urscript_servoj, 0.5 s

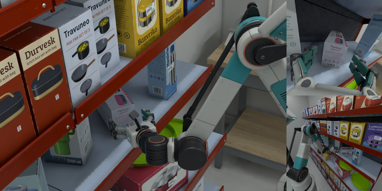R joints -29 31 154 -77 64 -96, 659 93 95, 80 -56 -21, -57 -82 0, 110. Torso joints 322. Camera -84 1085 1021, 47 -69 -56, -85 -53 -6
servoj([-0.5005, 0.5461, 2.6938, -1.3384, 1.1178, -1.6733])
rq_move(21)
set_torso([0.322])

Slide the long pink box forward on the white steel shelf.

servoj([-0.3980, 0.6124, 2.6788, -1.3255, 1.0176, -1.7005])
